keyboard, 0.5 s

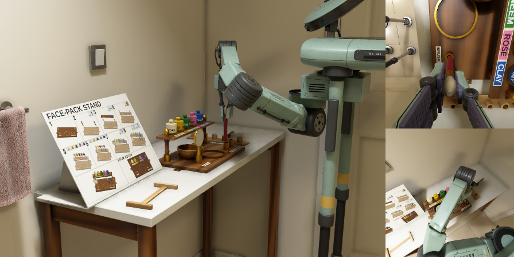R 131 359 1875, 0 100 0, -88 0 47, 15. Base. Camera 1324, 0 22 98, 100 0 0

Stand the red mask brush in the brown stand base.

> d1 f11 x7
